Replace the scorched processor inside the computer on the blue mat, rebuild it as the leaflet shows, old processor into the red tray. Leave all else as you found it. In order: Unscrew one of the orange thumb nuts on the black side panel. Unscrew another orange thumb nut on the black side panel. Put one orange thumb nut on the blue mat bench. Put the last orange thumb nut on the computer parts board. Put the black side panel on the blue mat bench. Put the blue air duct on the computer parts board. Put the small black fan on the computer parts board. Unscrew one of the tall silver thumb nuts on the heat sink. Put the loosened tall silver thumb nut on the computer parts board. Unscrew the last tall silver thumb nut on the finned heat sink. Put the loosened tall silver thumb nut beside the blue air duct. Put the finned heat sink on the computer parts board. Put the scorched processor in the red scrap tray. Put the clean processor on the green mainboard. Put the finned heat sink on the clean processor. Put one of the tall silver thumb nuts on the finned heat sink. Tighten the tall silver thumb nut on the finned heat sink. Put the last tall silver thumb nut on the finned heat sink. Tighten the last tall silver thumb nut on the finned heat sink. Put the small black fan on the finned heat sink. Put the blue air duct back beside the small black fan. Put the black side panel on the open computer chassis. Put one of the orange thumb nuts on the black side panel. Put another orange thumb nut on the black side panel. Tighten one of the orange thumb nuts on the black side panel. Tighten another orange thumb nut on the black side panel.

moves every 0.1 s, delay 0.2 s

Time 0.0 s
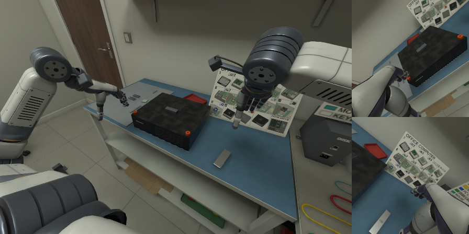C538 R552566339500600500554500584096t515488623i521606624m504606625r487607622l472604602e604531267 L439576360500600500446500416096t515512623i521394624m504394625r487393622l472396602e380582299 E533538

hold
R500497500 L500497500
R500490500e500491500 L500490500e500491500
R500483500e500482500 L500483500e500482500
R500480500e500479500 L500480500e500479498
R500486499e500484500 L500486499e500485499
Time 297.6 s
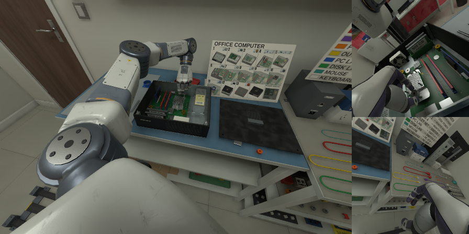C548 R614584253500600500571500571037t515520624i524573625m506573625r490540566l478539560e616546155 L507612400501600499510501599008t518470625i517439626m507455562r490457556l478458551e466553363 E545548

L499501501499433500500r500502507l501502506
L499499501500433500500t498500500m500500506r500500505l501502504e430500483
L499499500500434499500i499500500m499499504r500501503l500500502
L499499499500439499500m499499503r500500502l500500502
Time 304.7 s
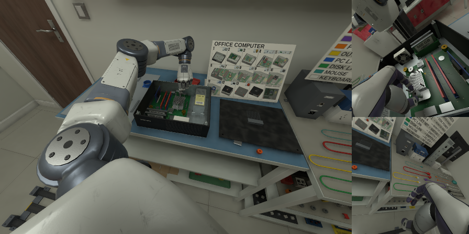C548 R614584254500600500571500571037t515520624i524573625m506573625r490540566l478539560e616545155 L507611401501600500493500600009t517470624i516437625m507455563r490457556l478459551e464551364 E545548

L499500500500434500500t498501500m500502506r500502507l500501504
L499499499500434499500m500500507l500501502
L499499500500439499500t499500500r500500504l500500502e442501477
L499499500500443499500m499499504r500500502
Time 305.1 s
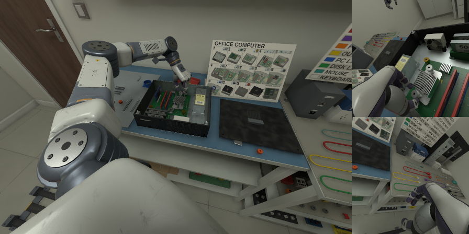C548 R614584253500600500571500571037t515520624i524573625m506573625r490540566l478539560e616546155 L507611401499600500419499558013t516473624i515433625m507457568r490459561l478460555e440551360 E545548

L501500500501450499500m499500502r500500502
L501500500501454499500m500500502r500500502l500500502
L501499500501458499500
L500499499501459499500m500500501
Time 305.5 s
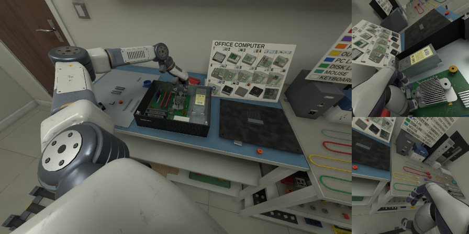C548 R614584253500600500571500571037t515520624i524573625m506573625r490540566l478539560e616546155 L507612401499600499401499488013t515473624i515433625m506457573r490459564l478460557e421552352 E545548

L501500499500459499500l501500501
L501500499500459500500
L501500500500457500500
L500500500500454500500
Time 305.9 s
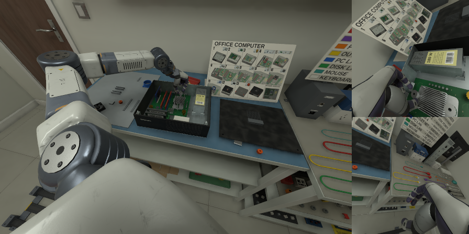C548 R614584253500600500571500571037t515520624i524573625m506573625r490540566l478539560e616546155 L507611401501600499422500437013t515473624i515433625m506457574r490459566l478460559e415554348 E545548

L500500500500450500500e522490513
L500500501500444501500
L501499501500439501500
L501500501499435501500e557485524
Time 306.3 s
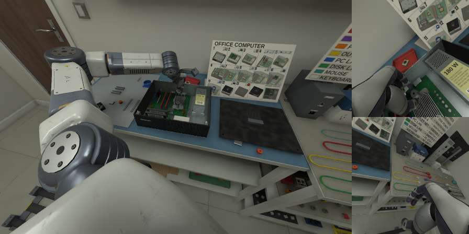C548 R614584253500600500571500571037t515520624i524573625m506573625r490540566l478539560e616545155 L507611401501600499474500403013t515473624i515433625m506457574r490459566l479460559e419552350 E545548

L501500500499435501500
L500500500499434502500e561492517
L500501499499433502500
L500500500499433501500e553502509
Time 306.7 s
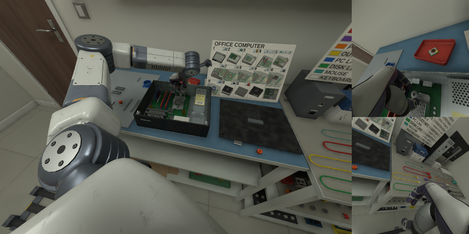C548 R614584253500600500571500571037t515520624i524573625m506573625r490540566l478539560e616546155 L507611401502600500556499417013t515473624i515433625m506457574r490459566l479460559e438547359 E545548

L500502499498437501500t500496500i501505500e547494504
L501505499499456501500
L501508499t500496500i501506500
L500509499499496500500t499496500i500505500
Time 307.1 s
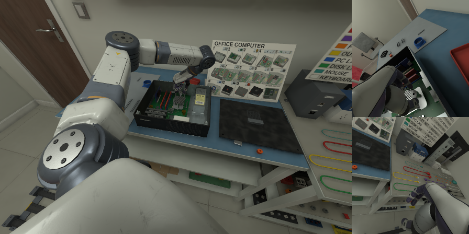C548 R614584253500600500571500571037t515520624i524573625m506573625r490540566l478539560e616545155 L507612401501600500599499490010t515471624i515435626m506457574r490459566l479460559e458546363 E545548

Lt500497500i500501499
Lt500499500i500503499
Lt501494498i501509497m500500499r500500499
L500501500t501489496i502514496m500500497r500500497l500500497
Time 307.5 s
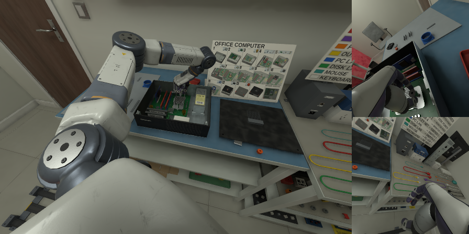C548 R614584253500600500571500571037t515520624i524573625m506573625r490540566l478539560e616546155 L507614401501600499600499499007t515468624i515437626m506457574r490459566l479460559e463546363 E545548

Lt502487496i503516495
Lt501488496m500500497r500500497
Lm500500497r500500497l501499498
Lm500500497l501499498
Lm500500497r500500497l501499498
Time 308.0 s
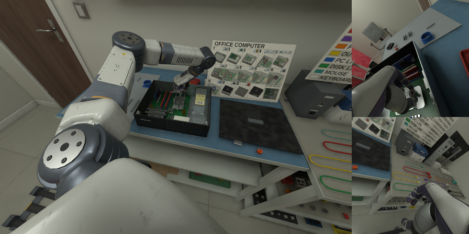C548 R614584253500600500571500571037t515520624i524573625m506573625r490540566l478539560e616546155 L507614401501600499600499498005t515467624i516439625m506456571r490459562l479460556e463546363 E545548

Lm500500497r500500497l500500498
hold
Lm500500497r500499497l500500498
L501500500501506500500
L501500501501527500500e485492498
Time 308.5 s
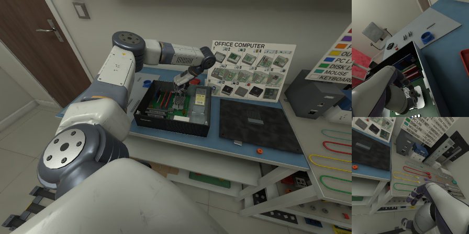C548 R614584253500600500571500571037t515520624i524573625m506573625r490540566l478539560e616546155 L507614401501600499600499498005t515467624i516439625m506456567r490459559l479459553e463546363 E545548

L500500501501549500500t502488496m500499498r499499499l500499499
L500500500500562500500
L500500500500565500500e451497492
L501500501500565500500
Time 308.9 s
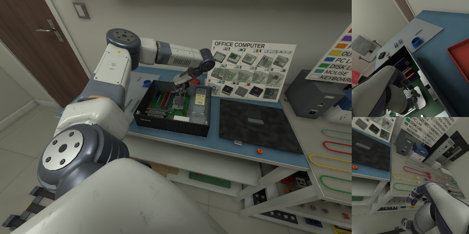C548 R614584253500600500571500571037t515520624i524573625m506573625r490540566l478539560e616546155 L507614401500600500594500466005t514467624i516439625m506456564r490458557l479459552e457544362 E545548

L501501500500565499500
L501501500500566499500
L501500499501564499500
L501500499501558500500
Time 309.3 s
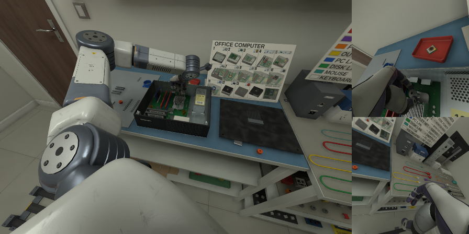C548 R614584253500600500571500571037t515520624i524573625m506573625r490540566l478539560e616546155 L507614401500600499534499406005t515468624i516439625m506455563r490458556l478458551e437545358 E545548

L501500499501554500500
L501500500500548499500
L501500500500544499500
L501500500500541499500
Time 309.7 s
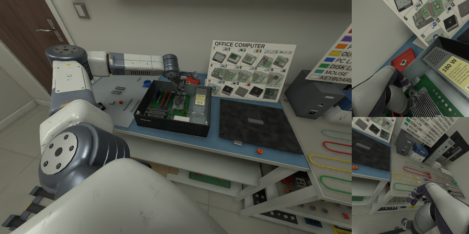C548 R614584253500600500571500571037t515520624i524573625m506573625r490540566l478539560e616546155 L507614401499600500455500411005t515468624i516439625m506455563r490458556l478458551e419552350 E545548

L500501499500540500500
L500500500500540500500
L501500500500541500500
L500501499500542500500
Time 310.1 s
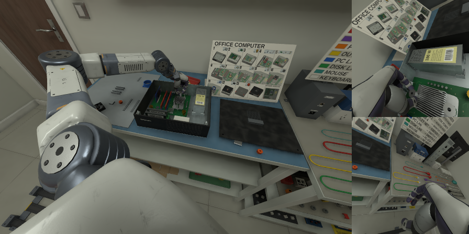C548 R614584253500600500571500571037t515520624i524573625m506573625r490540566l478539560e616546155 L507614401500600500414500449005t515468624i516440625m506455563r490458556l478458551e416553348 E545548

L500501499500546500500
L500501499500551500500
L500501500500556500500
L500501500500561500500
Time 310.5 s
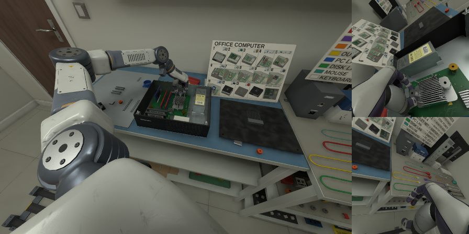C548 R614584253500600500571500571037t515520624i524573625m506573625r490540566l478539560e616546155 L507614401500600500400500504006t516468624i516440625m506455563r490458556l478458551e423553352 E545548

L500501500500564501500
L500501500500566501500e570500516
L500501500500566501500
L500500500500566501500
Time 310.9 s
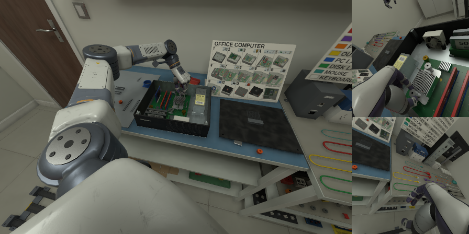C548 R614584253500600500571500571037t515520624i524573625m506573625r490540566l478539560e616546155 L507614401501600501434500575006t516468624i516440625m506455563r490458556l478458551e443554361 E545548

L500497500500552501500t501493498i501507498
L500491500501528502500t499500500i499500500e520492500
L499489501501496501500t499502500i500498500e498492500
L499491501501465501500t499504500i500497500e476494499
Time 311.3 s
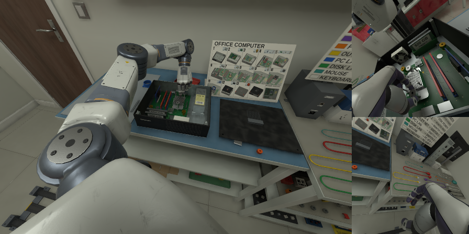C548 R614584253500600500571500571037t515520624i524573625m506573625r490540566l478539560e616546155 L507614401501600499511501599006t517468624i517440625m506455563r490458556l478458551e465554363 E545548

L498497501501443500500t500503500i500497500
L499500501500435500500t499502500i499496500m500500502r500500502l500501501
L498500501500434500500i499497500m500501507r500502506l501502505e433499488
L499500500500434500500t499501501m500501505r500500505l500501504
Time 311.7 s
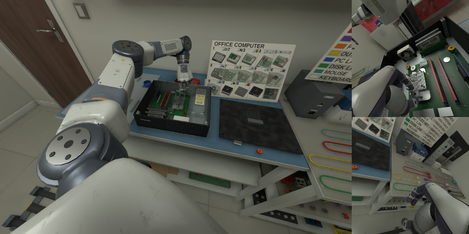C548 R614584253500600500571500571037t515520624i524573625m506573625r490540566l478539560e616546155 L507612401500600501479499598011t516471624i516437626m506455563r490458556l478458551e457552363 E545548

L500499499500435499500m500502505r500501503l500501503
L500499499501439498500m500501504r500500502l500500502
L500499500501444498500m500501504r500500502
L500500500501450499500r500500502
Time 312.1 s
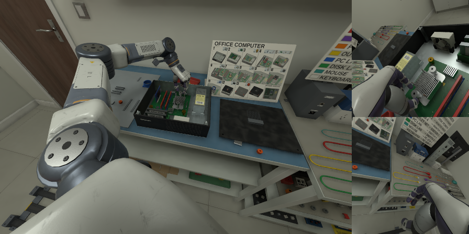C548 R614584253500600500571500571037t515520624i524573625m506573625r490540566l478539560e616546155 L507612401498600500411499546013t515473624i515433626m507457569r490459562l478460555e433552357 E545548

L501500500501455499500m500499502r500500502l500500502
L501500499501458499500r500500502
L501499499501458499500r500500502
L501499499500459499500t502501500m500499501l501500501
